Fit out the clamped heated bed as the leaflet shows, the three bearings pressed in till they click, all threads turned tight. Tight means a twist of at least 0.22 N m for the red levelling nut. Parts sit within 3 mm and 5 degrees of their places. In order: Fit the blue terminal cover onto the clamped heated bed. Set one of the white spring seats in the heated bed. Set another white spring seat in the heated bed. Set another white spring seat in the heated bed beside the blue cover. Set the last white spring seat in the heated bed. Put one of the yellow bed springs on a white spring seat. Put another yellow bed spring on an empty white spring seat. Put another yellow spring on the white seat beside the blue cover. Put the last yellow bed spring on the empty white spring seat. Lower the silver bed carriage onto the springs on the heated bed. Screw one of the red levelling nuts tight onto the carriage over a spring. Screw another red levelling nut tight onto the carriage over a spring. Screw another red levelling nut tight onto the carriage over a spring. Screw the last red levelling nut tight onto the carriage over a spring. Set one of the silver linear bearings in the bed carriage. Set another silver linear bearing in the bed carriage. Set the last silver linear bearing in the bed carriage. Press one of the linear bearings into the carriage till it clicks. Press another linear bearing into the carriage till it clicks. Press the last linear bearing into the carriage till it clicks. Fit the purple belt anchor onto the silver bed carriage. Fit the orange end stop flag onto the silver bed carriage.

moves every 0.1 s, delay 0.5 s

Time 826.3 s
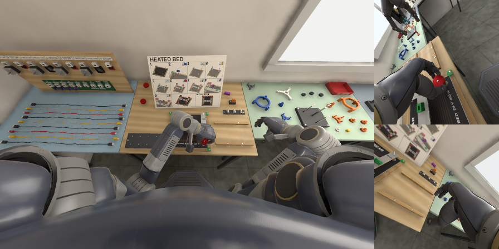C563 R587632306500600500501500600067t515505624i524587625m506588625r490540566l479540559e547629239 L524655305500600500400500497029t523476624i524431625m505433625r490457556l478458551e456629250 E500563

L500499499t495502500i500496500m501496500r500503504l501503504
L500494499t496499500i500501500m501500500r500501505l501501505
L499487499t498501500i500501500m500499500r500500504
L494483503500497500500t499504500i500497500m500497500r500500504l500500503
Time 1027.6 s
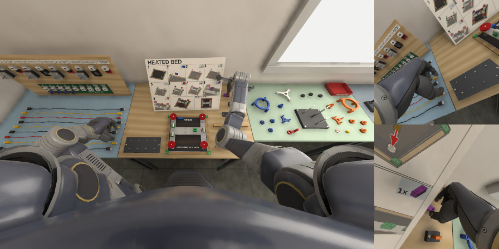C563 R570658392501600501527499596017t515524625i515569626m506543575r490541566l479539559e543613292 L417633309501600500498500400021t515478624i516428626m506457574r490460566l479461559e454629240 E500563

hold
hold
hold
R500495485500499500500
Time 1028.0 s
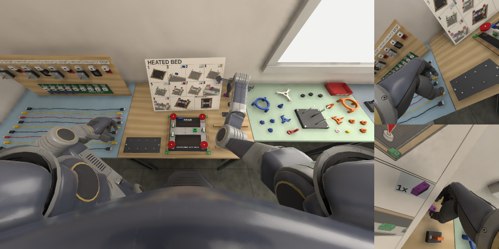C563 R570660392500600500527500596017t515524625i515569626m506543575r490541566l479539559e544613292 L417633309501600500498500400021t515478624i516428626m506457574r490460566l479461559e454629239 E500563

R500491470500498500500
R500488459500497500500e494519469
R500485453500496500500
R500484450500495500500
R501485450499495500500
R503485450499496501500
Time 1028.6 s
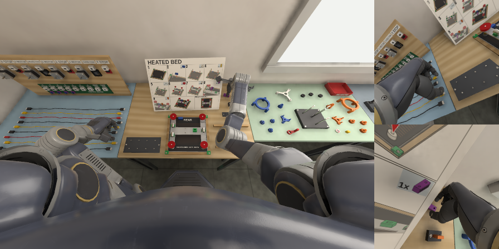C563 R570659390500600500527500596017t515524625i515569626m506543575r490541566l479539559e543615290 L417633308501600500498500400021t515478624i516428626m506457574r490460566l479461559e454629239 E500563

R505485450499496501500
R507485450499495500500
R510485451499495500500
R513485452499496501500
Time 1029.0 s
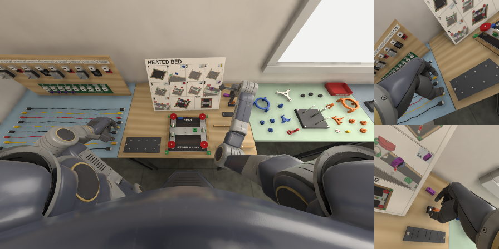C563 R570653371501600501521499598017t515524625i515569626m506543575r490541566l479539559e542624274 L417633309501600500498500400021t515478624i516428626m506457574r490460566l479461559e454629240 E500563

R515485452499496501500
R517485453500496500500
R519485453500496500500
R520485453499496501500
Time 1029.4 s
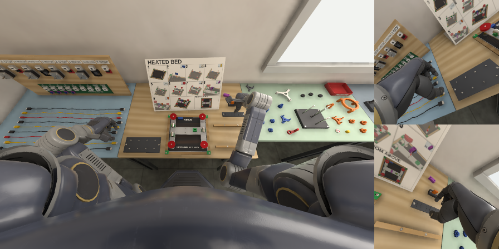C563 R572647349501600501515499599017t515524625i515569626m506543575r490541566l479539559e547629257 L417633309501600500498500400021t515478624i516428626m506457574r490460566l479461559e454629240 E500563

R519486455499496501500
R515489463499496500500
R511492473499497500500
R506495485
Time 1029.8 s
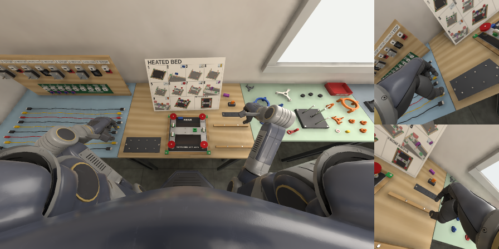C563 R578640329501600501509499600017t515524625i515569626m506543575r490541566l479539559e551630243 L417633309501600500498500400021t515478624i516428626m506457574r490460566l479461559e454629240 E500563

hold
R500500499500500500500
hold
hold
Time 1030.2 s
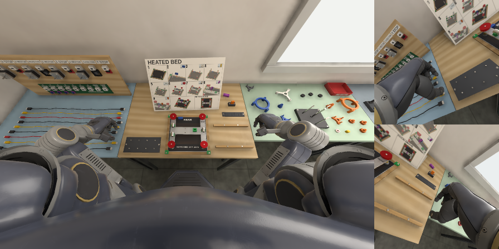C563 R585634310500600500502500600017t515524625i515569626m506543575r490541566l479539559e550629236 L417633309501600500498500400021t515478624i516428626m506457574r490460566l479461559e454629240 E500563

hold
hold
R501500499
hold
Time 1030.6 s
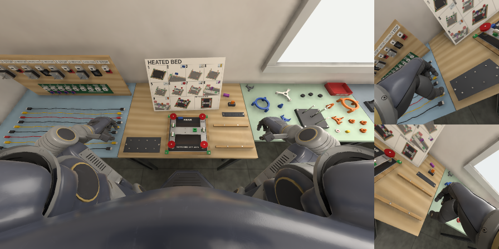C563 R587633306500600500501500600017t515524625i515569626m506543575r490541566l479539559e550629236 L417633309501600500498500400021t515478624i516428626m506457574r490460566l479461559e454629240 E500563

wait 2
R497504513500501500500
R494508529500503500500
R492510541500504500500
R490511547500504500500
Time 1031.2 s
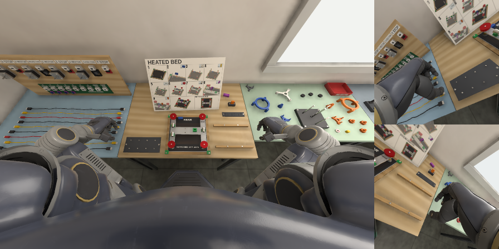C563 R587633306500600500501500600017t515524625i515569626m506543575r490541566l479539559e550629236 L417633309501600500498500400021t515478624i516428626m506457574r490460566l479461559e454629240 E500563

R489512549501504500500
R490512549501505499500
R490512549501505499500e490496533
R490512549501504500500
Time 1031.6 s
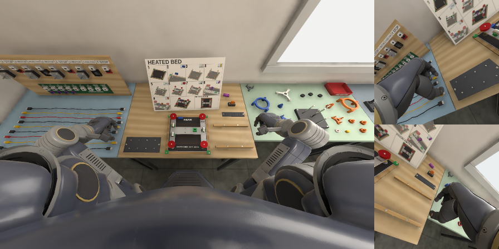C563 R585635315500600500504500600017t515524625i515569626m506543575r490541566l479539559e550630239 L417633309501600500498500400021t515478624i516428626m506457574r490460566l479461559e454629240 E500563

R490512549501504500500
R490512549501505500500
R490512549501505500500
R490512549501505499500
